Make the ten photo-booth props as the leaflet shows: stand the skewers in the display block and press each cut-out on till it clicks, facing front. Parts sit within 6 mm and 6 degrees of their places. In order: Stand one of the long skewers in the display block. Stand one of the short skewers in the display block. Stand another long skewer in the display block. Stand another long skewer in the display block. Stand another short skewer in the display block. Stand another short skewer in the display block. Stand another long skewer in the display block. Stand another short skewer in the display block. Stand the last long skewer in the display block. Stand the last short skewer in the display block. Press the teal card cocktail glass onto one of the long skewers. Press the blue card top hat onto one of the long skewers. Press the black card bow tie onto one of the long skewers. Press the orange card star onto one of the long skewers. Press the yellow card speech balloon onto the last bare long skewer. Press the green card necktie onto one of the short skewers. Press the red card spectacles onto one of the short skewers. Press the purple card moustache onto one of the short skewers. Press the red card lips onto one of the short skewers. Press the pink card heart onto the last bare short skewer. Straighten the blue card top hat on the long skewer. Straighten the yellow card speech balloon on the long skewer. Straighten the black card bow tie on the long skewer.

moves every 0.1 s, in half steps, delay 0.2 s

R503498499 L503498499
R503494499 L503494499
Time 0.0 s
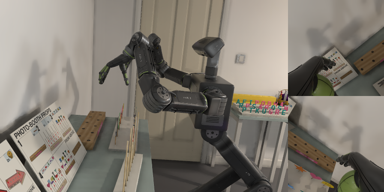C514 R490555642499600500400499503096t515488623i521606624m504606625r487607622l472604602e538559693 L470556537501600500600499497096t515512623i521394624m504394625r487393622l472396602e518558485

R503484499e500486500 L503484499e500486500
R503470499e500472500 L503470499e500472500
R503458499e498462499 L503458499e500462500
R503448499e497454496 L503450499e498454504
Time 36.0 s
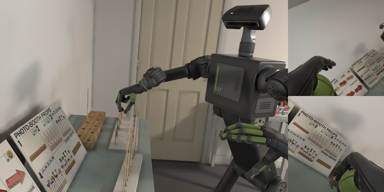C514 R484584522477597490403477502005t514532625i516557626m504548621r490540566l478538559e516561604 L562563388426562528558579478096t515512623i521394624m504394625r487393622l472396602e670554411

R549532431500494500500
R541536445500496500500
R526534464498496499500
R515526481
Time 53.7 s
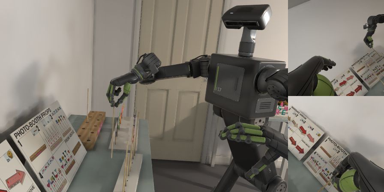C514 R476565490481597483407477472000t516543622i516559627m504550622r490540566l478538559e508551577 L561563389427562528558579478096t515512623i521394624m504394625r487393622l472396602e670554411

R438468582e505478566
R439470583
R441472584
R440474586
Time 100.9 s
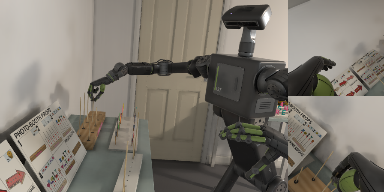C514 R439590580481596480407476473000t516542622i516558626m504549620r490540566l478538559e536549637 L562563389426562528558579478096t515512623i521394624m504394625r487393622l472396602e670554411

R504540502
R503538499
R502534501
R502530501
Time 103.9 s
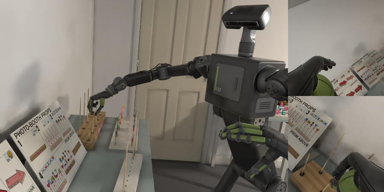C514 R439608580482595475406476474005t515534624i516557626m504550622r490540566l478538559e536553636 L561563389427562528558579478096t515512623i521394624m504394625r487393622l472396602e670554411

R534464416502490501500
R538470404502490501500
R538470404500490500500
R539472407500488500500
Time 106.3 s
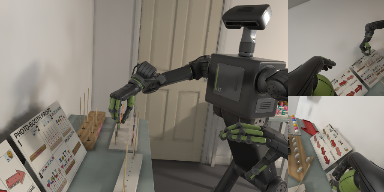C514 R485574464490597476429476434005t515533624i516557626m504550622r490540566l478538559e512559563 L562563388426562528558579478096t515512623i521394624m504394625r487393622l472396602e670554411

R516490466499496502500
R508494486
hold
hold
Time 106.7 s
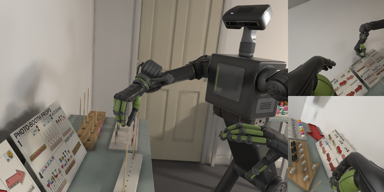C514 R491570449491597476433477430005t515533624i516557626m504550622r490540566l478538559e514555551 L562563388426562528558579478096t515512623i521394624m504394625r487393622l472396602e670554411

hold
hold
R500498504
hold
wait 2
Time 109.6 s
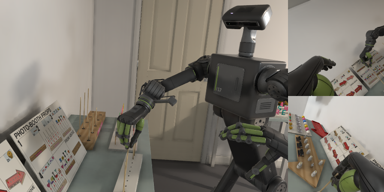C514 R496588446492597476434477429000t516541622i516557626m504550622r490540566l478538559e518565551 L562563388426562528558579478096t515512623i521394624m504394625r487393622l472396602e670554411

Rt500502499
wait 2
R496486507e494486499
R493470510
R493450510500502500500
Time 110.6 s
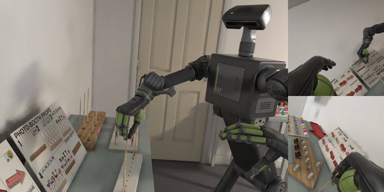C514 R494579447491597476432477430000t516542622i516558626m504551622r490540566l478538559e516560551 L561563388426562528558579478096t515512623i521394624m504394625r487393622l472396602e670554411

R499390506500514500500e495428472
R498390512500514500500
R497390519500514500500
R492396528500514500500
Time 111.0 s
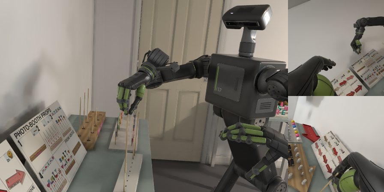C514 R494556448489597477426477437000t516542622i516558626m504551622r490540566l478538559e514547546 L562563388426562528558579478096t515512623i521394624m504394625r487393622l472396602e670554411

R489398537500514500500
R482406550500514500500
R479414564500514500500
R475426575500514500500e487448545
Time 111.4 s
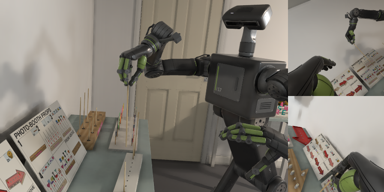C514 R492534453487597478420477445000t516542622i516558626m504551622r490540566l478538559e514533544 L562563388426562528558579478096t515512623i521394624m504394625r487393622l472396602e670554411

R471438584499514502500e484438564
R469450592500514500500e485448574
R468460598498514499500e487470570
R467468600500514500500
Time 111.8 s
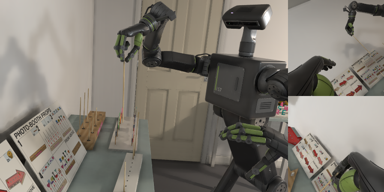C514 R487519466485597479415476453000t516542622i516558626m504551622r490540566l478538559e511521553 L562563388426562528558579478096t515512623i521394624m504394625r487393622l472396602e670554411

R467476600500514500500
R467482600500514500500
R466488602501514498500
R465490604501514498500
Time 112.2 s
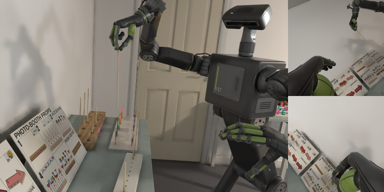C514 R478511489482596480410476464000t516542622i516558626m504551622r490540566l478538559e508518569 L562563389426562528558579478096t515512623i521394624m504394625r487393622l472396602e670554411

R467492605500514500500
R467494605500514500500e506504569
R466496602500514500500
R465498604500516500500
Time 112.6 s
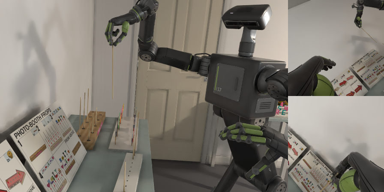C514 R470509511481596482407476473000t516542622i516558626m504551622r490540566l478538559e508520584 L562563388426562528558579478096t515512623i521394624m504394625r487393622l472396602e670554411

R466502602500514500500
R466502602500514500500
R467504603502514501500
R467506605502514501500
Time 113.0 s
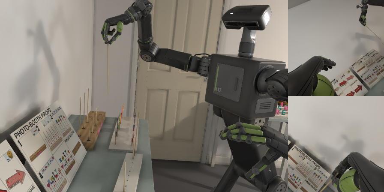C514 R463509531479596484404476483000t516542622i516558626m504551622r490540566l478538559e510522598 L562563389426562528558579478096t515512623i521394624m504394625r487393622l472396602e670554411

R465508604500514500500e523506555
R465508604500516500500
R467508603500514500500
R467510600500514500500
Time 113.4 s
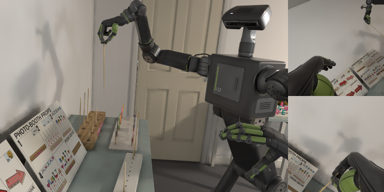C514 R454510556477597487403476494000t516542622i516558626m504551622r490540566l478538559e514525611 L562563389426562528558579478096t515512623i521394624m504394625r487393622l472396602e670554411

R467512600499514502500
R467514600499514502500
R467516603500514500500
R466516602500514500500
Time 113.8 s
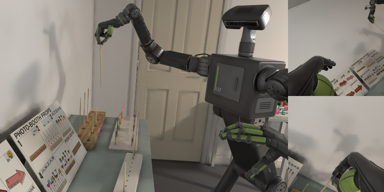C514 R447512575476597489403477504000t516542622i516558626m504551622r490540566l478538559e519527620 L562563389426562528558579478096t515512623i521394624m504394625r487393622l472396602e670554411

R467518600501516503500
R468522598501516503500
R468524598500514500500
R469528597500514500500
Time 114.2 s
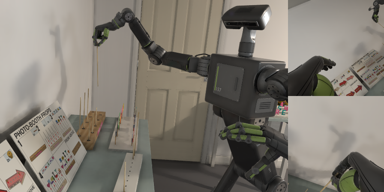C514 R439516597475596491404476514000t516542622i516558626m504551622r490540566l478538559e523529626 L562563389426562528558579478096t515512623i521394624m504394625r487393622l472396602e670554411

R469534595502514501500
R470540593501514503500
R472546587499514502500
R475558580500516500500
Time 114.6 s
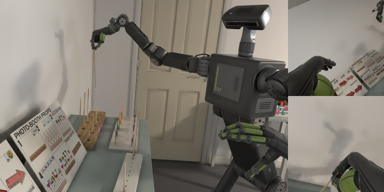C514 R431523619474596494406477524000t516542622i516558626m504551622r490540566l478538559e525530628 L561563389426562528558579478096t515512623i521394624m504394625r487393622l472396602e670554411

R477570567502516501500
R483582552501514503500
R489590537501514503500e520524522
R497590523500514500500
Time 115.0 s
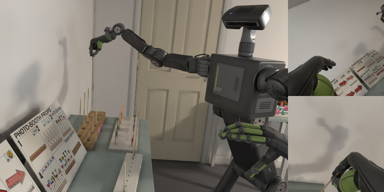C514 R425535637474597496409477535000t516542622i516558626m504551622r490540566l478538559e526533630 L561563389426562528558579478096t515512623i521394624m504394625r487393622l472396602e670554411

R501582510500512500500
R502562501500508500500
R503540499500506500500
R503518499
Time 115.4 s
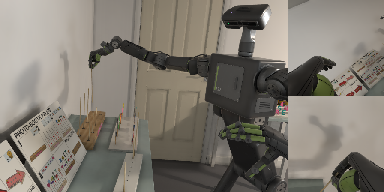C514 R422557645473596500414476545000t516542622i516558626m504551622r490540566l478538559e530538634 L561563389427562528558578478096t515512623i521394624m504394625r487393622l472396602e670554411

hold
hold
hold
hold
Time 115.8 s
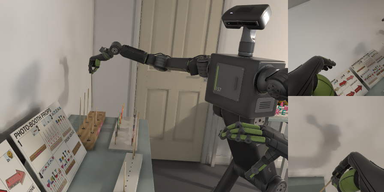C514 R422563645474596500415477547000t516542622i516558626m504551622r490540566l478538559e531540634 L561563389427562528558579478096t515512623i521394624m504394625r487393622l472396602e670554411

R501496498
R502496496
hold
hold
hold
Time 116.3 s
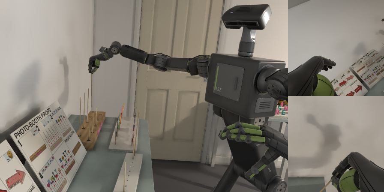C514 R422563644474596500415477547000t516542622i516558626m504551622r490540566l478538559e531540634 L561563389427562528558578478096t515512623i521394624m504394625r487393622l472396602e670554411

hold
R504514500500500504500
R505532498502500508500
R505540498
R505542498502500505500
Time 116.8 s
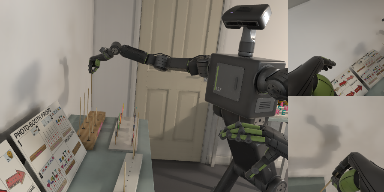C514 R422564644472596500415476547000t516542622i516558626m504551622r490540566l478538559e532540635 L561563389427562528558578478096t515512623i521394624m504394625r487393622l472396602e670554411

R504538497
R504528500
R502514501
hold
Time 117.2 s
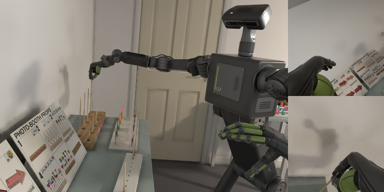C514 R423574644469595502416471547000t516542622i516558626m504551622r490540566l478538559e535542638 L561563389427562528558579478096t515512623i521394624m504394625r487393622l472396602e670554411

hold
hold
R504504500
R505514498
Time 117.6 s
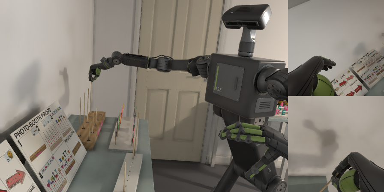C514 R422576644469595502416472547000t516542622i516558626m504551622r490540566l478538559e535542638 L561563389427562528558578478096t515512623i521394624m504394625r487393622l472396602e670554411

R504522497
R503526499
R502526501
R502526501
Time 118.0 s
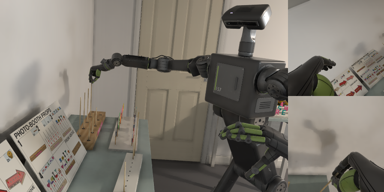C514 R423579643469595502416472547000t516542622i516558626m504551622r490540566l478538559e535543638 L561563389427562528558579478096t515512623i521394624m504394625r487393622l472396602e670554411

R502524501
R504520502
R503510499
R503502499
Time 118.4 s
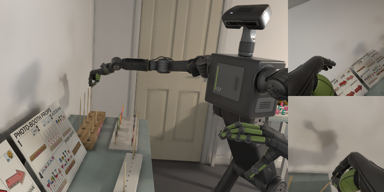C514 R423585643469595502416472547000t516542622i516558626m504551622r490540566l478538559e535545638 L561563389427562528558578478096t515512623i521394624m504394625r487393622l472396602e670554411

hold
hold
Rt500498500
hold
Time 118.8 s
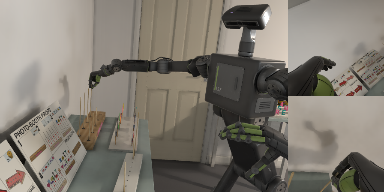C514 R423587643469595502416472547000t516542622i516558626m504551622r490540566l478538559e535545638 L561563389427562528558578478096t515512623i521394624m504394625r487393622l472396602e670554411

Rt500498500
hold
hold
Rt500501500
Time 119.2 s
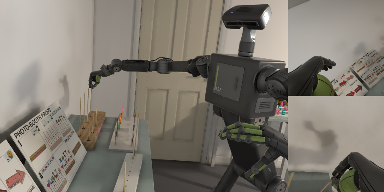C514 R423587643469595502416472547000t516540622i516558626m504550622r490540566l478538559e535545638 L561563389427562528558578478096t515512623i521394624m504394625r487393622l472396602e670554411

hold
hold
hold
hold
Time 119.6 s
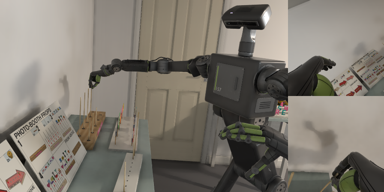C514 R423587643469595502416472547000t516540622i516558626m504550622r490540566l478538559e535545638 L561563389427562528558578478096t515512623i521394624m504394625r487393622l472396602e670554411

Rt500501500
hold
Rt500502499
hold
Rt500497500m500503502
Rt501496501
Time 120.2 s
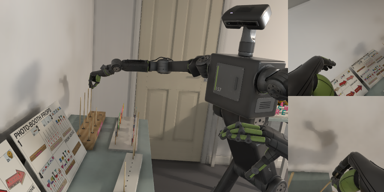C514 R423587643469595502416472547000t516541622i516558626m504550622r490540566l478538559e535545638 L561563389427562528558578478096t515512623i521394624m504394625r487393622l472396602e670554411

Rt501495501
Rt500494501m500503501
Rt499495501m500502501
Rt498495501
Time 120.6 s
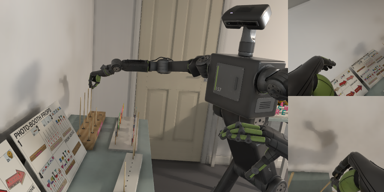C514 R423587643469595502416472547003t516538622i516558626m504553624r490540566l478538559e535545638 L561563389427562528558578478096t515512623i521394624m504394625r487393622l472396602e670554411

Rt498495501
Rt499495501m500501501
Rt499495501
Rt499496501
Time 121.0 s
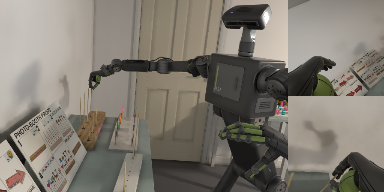C514 R423587643469595502416472547009t515532623i516558626m504555624r490540566l478538559e535545638 L561563389427562528558578478096t515512623i521394624m504394625r487393622l472396602e670554411

Rt500496501
Rt500497500
Rt500498500
R502488501t500500499
R502472501
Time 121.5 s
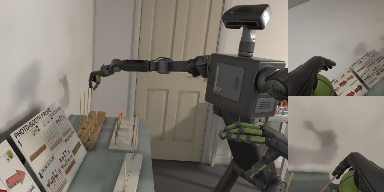C514 R423587643469595502416472547017t514525625i516558626m504555625r490540566l478538559e535545638 L561563389427562528558578478096t515512623i521394624m504394625r487393622l472396602e670554411

R503462499
R503460499
R502470501
R502484501
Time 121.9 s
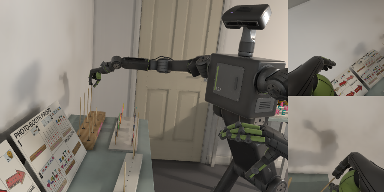C514 R423582643469595502416472547016t514525624i516558626m504555625r490540566l478538559e535544638 L561563389427562528558578478096t515512623i521394624m504394625r487393622l472396602e670554411

hold
hold
R502494501t501505500i500498499m501485477
R503492499m502487451
Rt501505501m502492454
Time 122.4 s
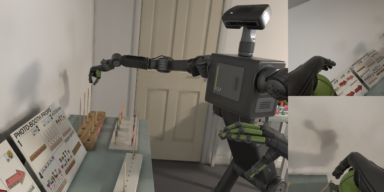C514 R423579643469595502416472547016t514525624i516558626m504555625r490540566l478538559e535543638 L561563389427562528558578478096t515512623i521394624m504394625r487393622l472396602e670554411

R504496502t500505501
R504496502t500505500
Rt500506500
Rt500497500m499495501
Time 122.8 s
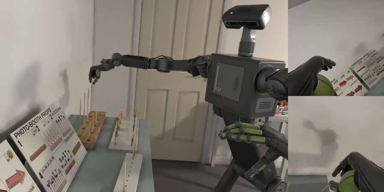C514 R423578643469595502416472547004t515530624i516556625m506542577r490540566l478538559e535543638 L561563389427562528558578478096t515512623i521394624m504394625r487393622l472396602e670554411

Rm499500506
Rm499501507
Rm500502508
Rm500500506
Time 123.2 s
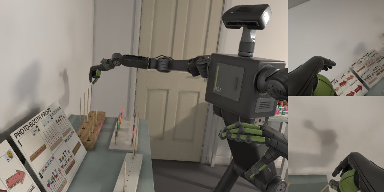C514 R423578643469595502416472547001t515532625i516556625m506540577r490540566l478538559e535543638 L561563389427562528558578478096t515512623i521394624m504394625r487393622l472396602e670554411

Rm500499505
Rm500499505
Rm500499505
Rm500499505
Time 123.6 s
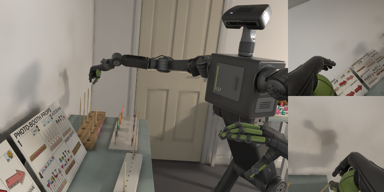C514 R423578643469595502416472547004t515530625i516556625m506542586r490540566l478538559e535543638 L561563389427562528558578478096t515512623i521394624m504394625r487393622l472396602e670554411

Rm500499505
Rm500499505
Rm500500505
Rm500500505
R504498497m500501505
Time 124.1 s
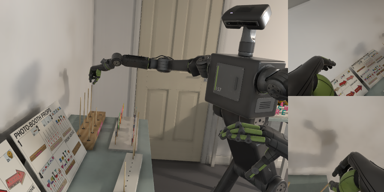C514 R423578643469595502416472547003t515530625i516556625m506540594r490540566l478538559e535543638 L561563389427562528558578478096t515512623i521394624m504394625r487393622l472396602e670554411

R509496484500496500500m500501505
R515494467500494500500m500501505
R524496443500490500500m500501505
R530498423500488500500m500501505
R537500411500486500500m499501505
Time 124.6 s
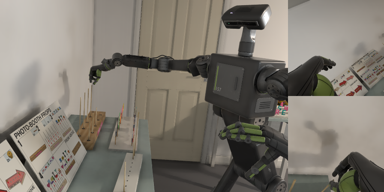C514 R424578640469595501415472545003t515530625i516556625m506541602r490540566l478538559e537542639 L561563389427562528558578478096t515512623i521394624m504394625r487393622l472396602e670554411

R537502406501484498500m499501505
R538506404501484498500m500502505
R538508404501484498500m500502505
R538508404499484497500m501503505
